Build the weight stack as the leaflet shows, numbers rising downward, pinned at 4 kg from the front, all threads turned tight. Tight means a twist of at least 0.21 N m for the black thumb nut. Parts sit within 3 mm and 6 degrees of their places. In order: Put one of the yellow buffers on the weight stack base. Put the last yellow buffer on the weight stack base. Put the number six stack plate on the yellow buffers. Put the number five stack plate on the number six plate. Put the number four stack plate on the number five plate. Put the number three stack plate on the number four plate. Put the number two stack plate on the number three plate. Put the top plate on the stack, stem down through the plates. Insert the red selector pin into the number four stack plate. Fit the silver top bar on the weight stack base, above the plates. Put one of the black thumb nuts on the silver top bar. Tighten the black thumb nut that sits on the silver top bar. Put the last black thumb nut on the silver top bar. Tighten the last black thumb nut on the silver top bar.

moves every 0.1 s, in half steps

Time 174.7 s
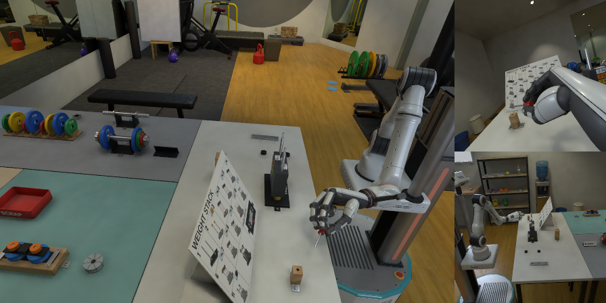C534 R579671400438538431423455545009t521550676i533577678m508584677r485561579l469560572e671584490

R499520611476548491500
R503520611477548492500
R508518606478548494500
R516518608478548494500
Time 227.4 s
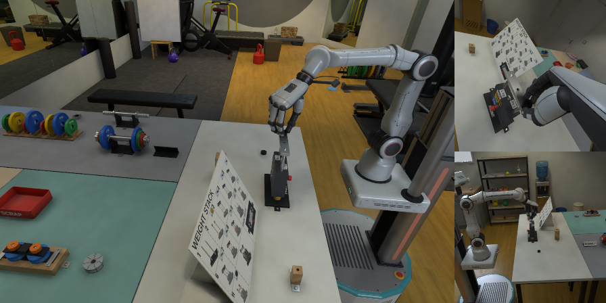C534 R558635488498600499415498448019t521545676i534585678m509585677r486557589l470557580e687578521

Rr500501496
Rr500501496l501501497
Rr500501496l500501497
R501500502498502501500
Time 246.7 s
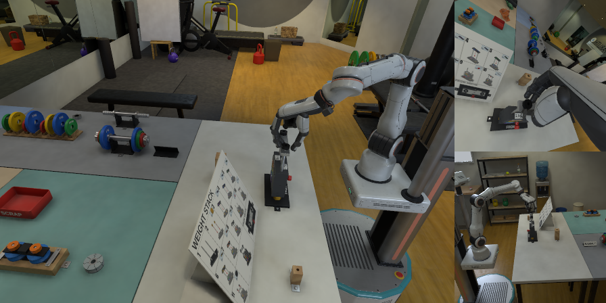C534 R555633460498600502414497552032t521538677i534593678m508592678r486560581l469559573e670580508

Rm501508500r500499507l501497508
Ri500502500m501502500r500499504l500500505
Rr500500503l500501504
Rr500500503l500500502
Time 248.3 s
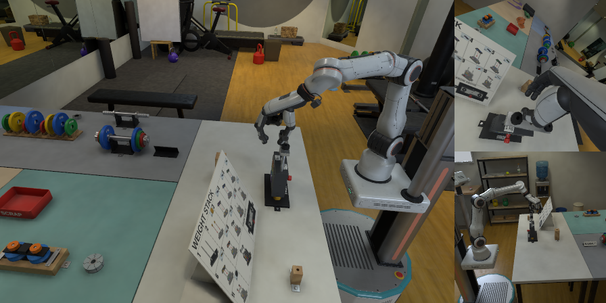C534 R546634468500600501405500533034t521544675i534599678m509599678r486557594l470555584e669580512

R543500475500484500500t496491501
R527500459500486500500t499490502
R503500452500488500500t503491502
R480500454500486500500t506495501
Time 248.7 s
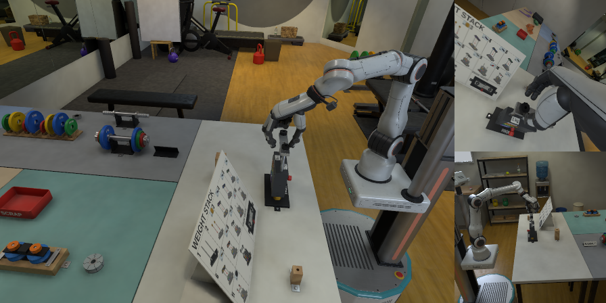C534 R551634461500600501402500522046t513531677i534599678m509599678r486557594l470555584e672579512

R464500472498486501500t508499500
R455498498498488501500t507504500
R464498521498488501500t504508499
R476498539498486501500t500510499
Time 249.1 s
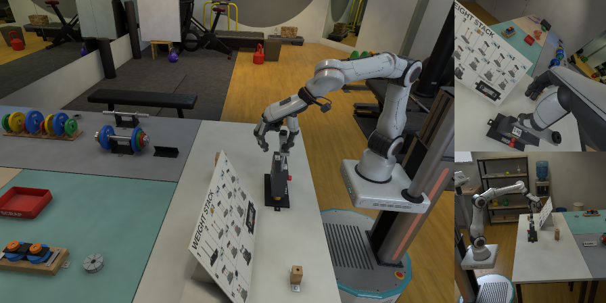C534 R544634458501600501401500512050t527527678i534599678m509599678r486557594l470555584e666581510

R499498547498486501500t495510499
R521498545501486502500t490506499
R542498529501484502500t487497501
R552500503500484500500t489491501
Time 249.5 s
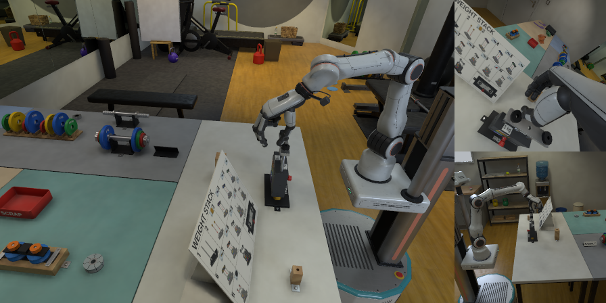C534 R545634466500600501400500502031t523546674i534599678m509599678r486557594l470555584e672579514

R545500474500486500500t493487502
R531500457500486500500t497487502
R507500452499486498500t503490502
R483502454499486498500t507496501
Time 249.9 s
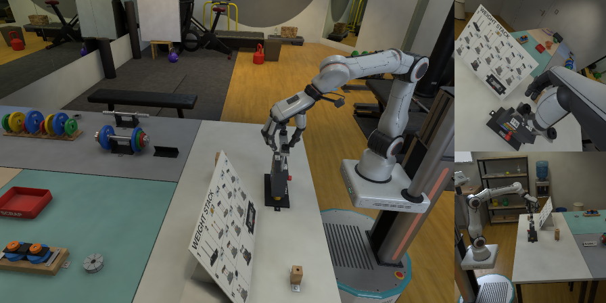C534 R551634458500600501400500491048t513529677i534599678m509599678r486557594l470555584e675579515

R466502473499486498500t508501501
R457500497498486501500t507506500
R461498520498486501500t504510499
R474498540498486501500t498513498
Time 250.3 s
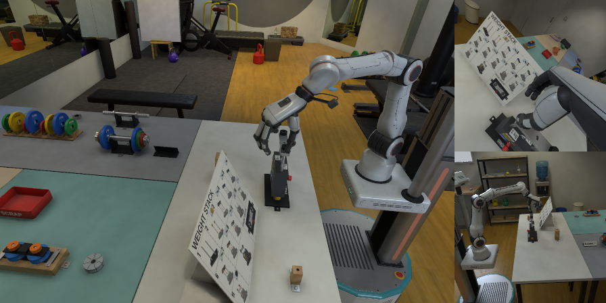C534 R544634455501600501402501481052t530526678i534599678m509599678r486557594l470555584e667580512

R497500548499486503500t492512498
R519500549502486503500t485508499
R541498532501484502500
R553500504500484500500t488488503
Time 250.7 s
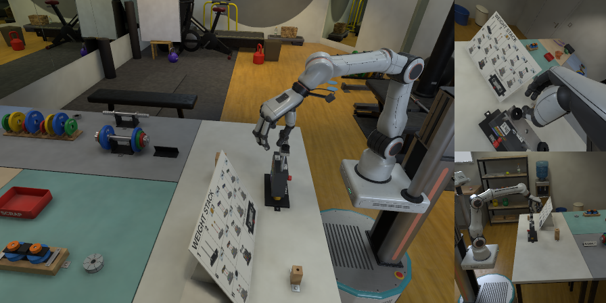C534 R546634463500600501404500472030t521548674i534599678m509599678r486557594l470555584e673579515

R548500475499484498500t494486503
R533502456499486498500t499486502
R509502451499486498500t505491501
R484502456500486500500t508498501
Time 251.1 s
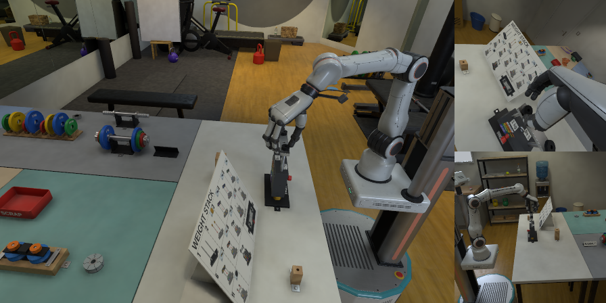C534 R552634456499600501408500461050t513527677i534599678m509599678r486557594l470555584e675579516

R466500473499488498500t508503500
R456500495499488498500t506509500
R462500522498486501500t502513499
R475500542499484503500t495513499
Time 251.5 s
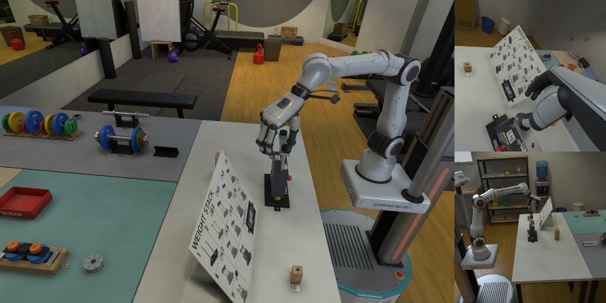C534 R545634452501600500412501452051t533526678i534599678m509599678r486557594l470555584e666580513

R496500550499484503500t490512498
R517500550499484503500t482505499
R539498533501484502500t483492501
R554500506500484500500t486481504
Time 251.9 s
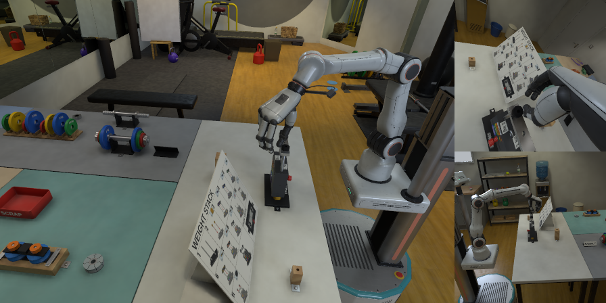C534 R547634461499600500417500444027t519550673i534599678m509599678r486557594l470555584e670579516

R549500477500484500500t495481503
R534504458501486497500t502482503
R510504453501486497500t507489502
R486504455499486498500t511498502
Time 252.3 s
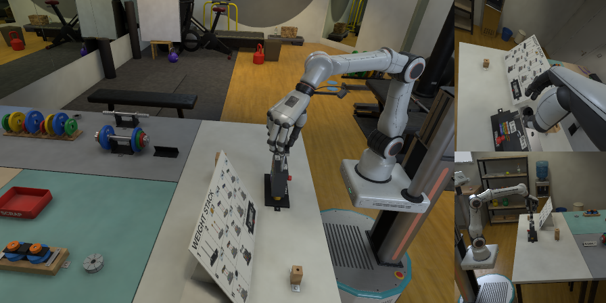C534 R553634454499600501424500435054t511523676i534599678m509599678r486557594l470555584e672579515

R468502472499488498500t510506501
R459502489497488499500t512517500
R467504498496490500500t510528499
Rt505538498
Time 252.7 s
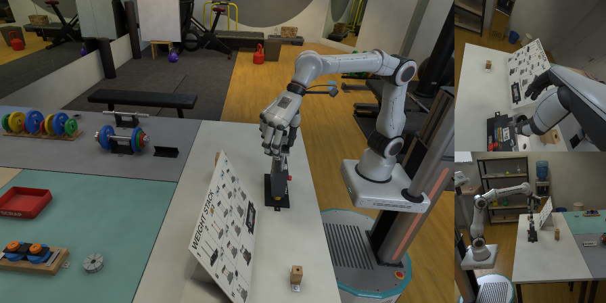C534 R547633452501600501430502428075t525502677i534599678m509599678r486557594l470555584e663581513

Rt501546497
Rt499551495
Rt498556493
Rt498560491
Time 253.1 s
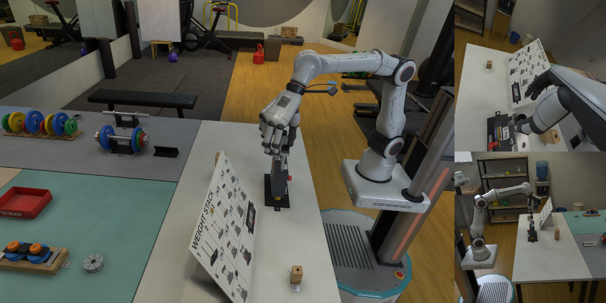C534 R548633452501600501430502428072t526506678i534599678m509599678r486557594l470555584e662581513

R487510489t498558489
R488502491t498555487
R487490489t497554487
R487478489497498506500t496554487
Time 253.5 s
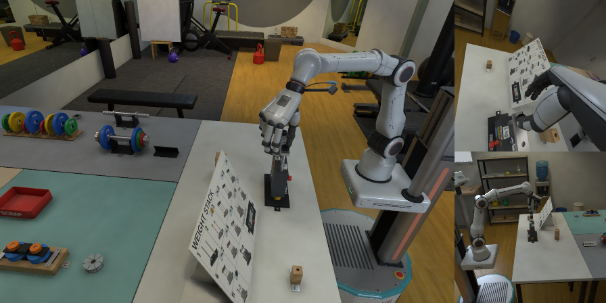C534 R548632452503600502430503429061t524516678i534599678m509599678r486557594l470555584e662581512

R492472493
R509476508497498506500t499552486
R533494534498498504500t501484505
R543494542496500505500t501469510
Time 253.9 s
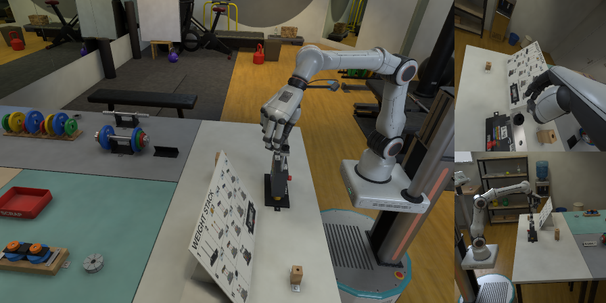C534 R549629454499600500431499428012t520565667i534598678m509599678r486557594l470555584e666580514

R538494538t501470509
R528496528
R516498516t500494501
hold
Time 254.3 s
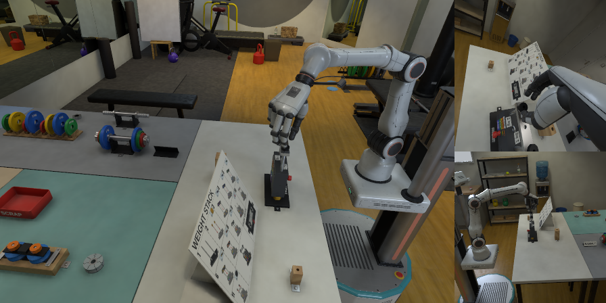C534 R555628460497600499430497428042t521535676i534598678m509599678r486557594l470555584e675578517

R502500503499500498500
hold
hold
R503506501
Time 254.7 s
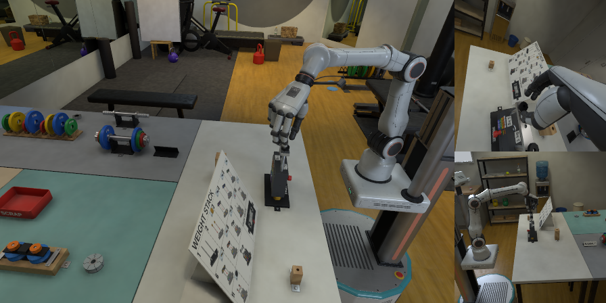C534 R555628461498600498430497428043t521535676i534598678m509599678r486557594l470555584e674579517

R503514501
R501520502
R500522504
R502522503
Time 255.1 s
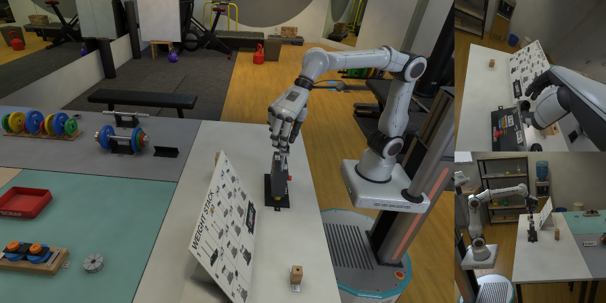C534 R555633461498600498430498428043t521535676i534598678m509599678r486557594l470555584e675578518

R501516502
hold
R501502502
hold
hold
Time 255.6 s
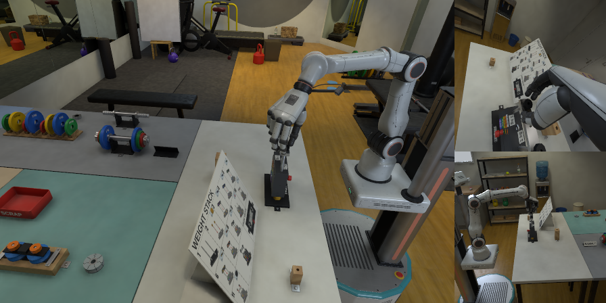C534 R555635461498600498430498428043t521535676i534598678m509599678r486557594l470555584e675578518

Rt500505500i500496500m500496500
hold
Ri500496500m500495500
Rt500504500i500496500m500495500
Ri500496500
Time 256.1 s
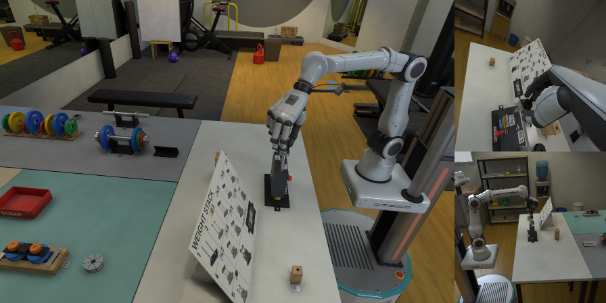C534 R555635461498600498430498428033t521539676i534594678m509594678r486557594l470555584e675578518

Rt500503500i500496500m500495500
Rt500503500i500496500m500495500
Rt500504500i500496500m500495500
Rt500504500i500496500m500499500
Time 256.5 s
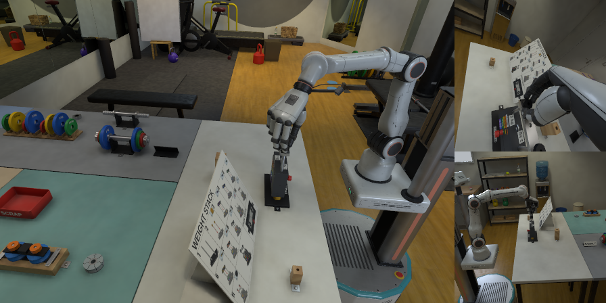C534 R555635461498600498430497428023t521544677i534588678m509587678r486557594l470555584e675578518

Rt501500500i499500500
Rt501514496i499494498m499493497r500501498l500501498
Rt503528490i498487495m499486494r500500496l501500496
Rr500500496l501501496
Rt503527491i498487496m499487495r500500496l501501496
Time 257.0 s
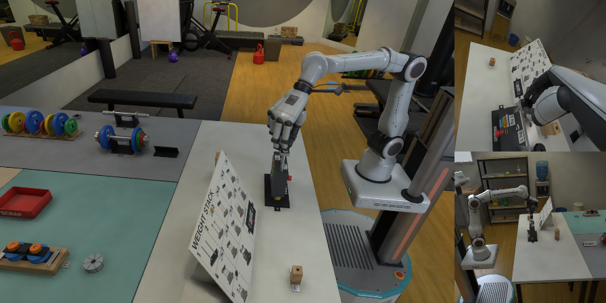C534 R555635461498600498431498428019t521546676i534587677m509586677r486557590l470556580e675578518

Rt503530489i498485495m499485493r500500496l501501496
Rt504534487i497484495m499483493r500501496
Rt504538485i497482494m499482492r500501496l500501497
Rr500501496l500501497
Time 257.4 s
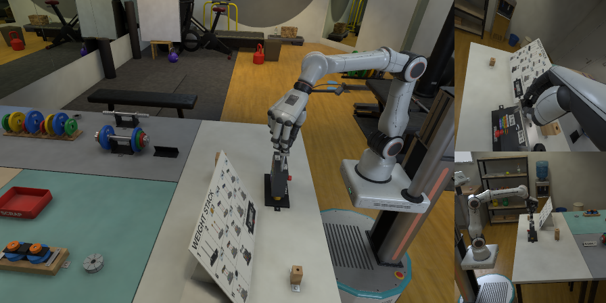C534 R555635461498600498431498428017t521547676i534585677m508585677r486558585l470558576e675578518

Rr499501496l500501497
R501498502500502500500r499501497l500501497
R501498502500506500500
R501496502500514500500r500502498l500501499
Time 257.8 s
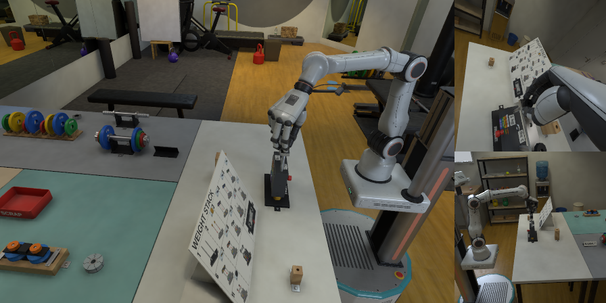C534 R555635461498600498428498430017t521547676i534585677m507585677r486559581l469559573e675578518

R501496502500526500500t504535486i496485494m500484492l500501499
R501498502500532500500i496484494m500483492
R501498502501536502500t503532488i497486495m501485493r499502499
R501496502501538502500t503531489
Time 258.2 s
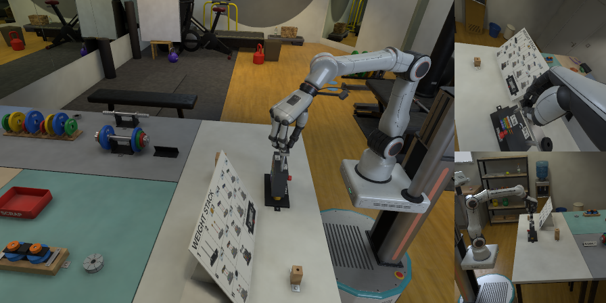C534 R555635460498600499413498450018t521546676i534585677m509586677r486561580l469560572e679578518

R501496502501536502500t503528490i498488496m500487495
R501498502501538502500t503526491i497489496
R501498502501538502500t504526491
R501498502500538500500t505530489i497487495m500485493
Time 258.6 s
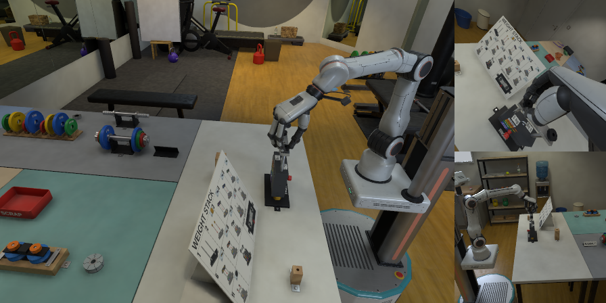C534 R555635460497600499403497476018t519546676i534585677m508586678r485561579l469560572e681578519

R500498504500538500500t506534487i497485494m500483492
R500496504502538499500t508537485i497483494m499480491
R502496503502538499500
R499496503500538500500t509537485
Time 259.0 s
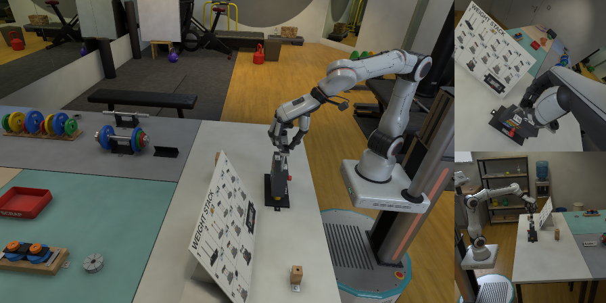C534 R555635460497600500400497504018t517547676i534584677m509587678r485561579l469560572e680578517

R500496504500534500500
R500496504502530499500
R500496504502522499500t512538485m499479490
R501496506502512499500
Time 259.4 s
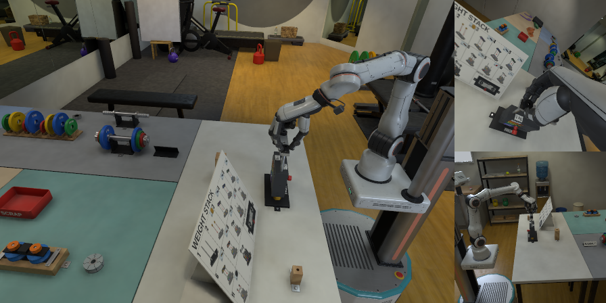C534 R555635460497600500403497522018t515547676i534584677m509587678r485561579l469560572e677578515

Rt514538485
hold
Rt515538484
hold
